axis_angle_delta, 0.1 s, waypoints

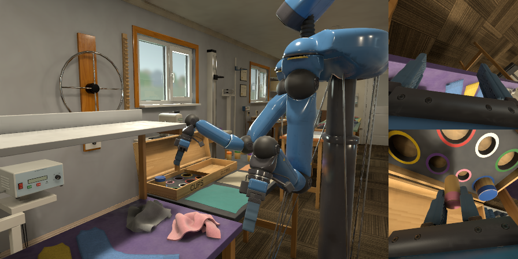R 628 2 124, 34 12 -93, -32 95 0, 27. L 252 539 94, 20 37 -91, -4 93 37, 94. Base. Camera 236 1239 441, 23 -97 -12, -97 -23 -1

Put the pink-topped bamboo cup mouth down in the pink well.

right position: 1.5 2.3 -0.5; rotation: 0.48 -0.62 -0.62 1.0; gripper: 2.0
left position: 0.0 0.0 0.0; rotation: -0.60 -0.57 0.56 0.4
base: 0.0 0.0 0.0
